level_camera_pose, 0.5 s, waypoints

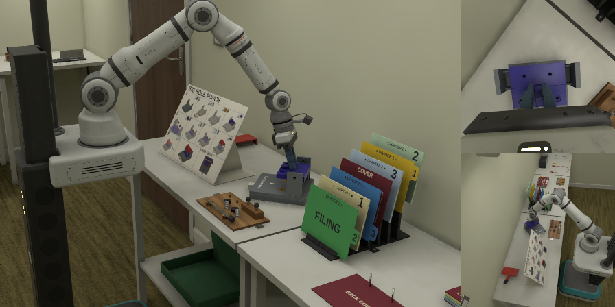R 210 739 1933, 25 97 -8, -29 0 -96, 16. Base. Camera 850, 0 34 94, 100 0 0
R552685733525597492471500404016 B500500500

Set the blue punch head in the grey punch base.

R552688733525596492471500404008
